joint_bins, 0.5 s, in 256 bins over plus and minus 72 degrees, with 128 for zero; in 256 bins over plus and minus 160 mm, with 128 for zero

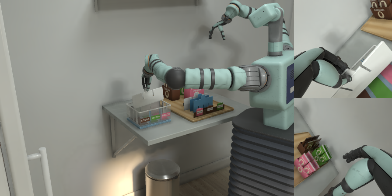R joints 122 85 -80 106 -118 102 -159, 479 -264 416, 0 0 -100, 100 -7 0, 81, tips 13 -10 103, 18 89 104, 3 90 105. L joints 78 68 -63 87 100 -63 34, 614 251 192, 2 -4 -100, -93 38 -3, 0, tips 12 -33 104, 20 -46 105, 5 -45 105. Torso joints 262. Base. Camera -437 1459 701, 62 -71 -33, -76 -65 -2

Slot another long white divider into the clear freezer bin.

128 128 128 128 128 128 128 255 128 128 128 128 128 128 128 128 128 127 128 128 128 127 129 128 2 128 128 128 128 128 128 128 128 128 128 128 128 128
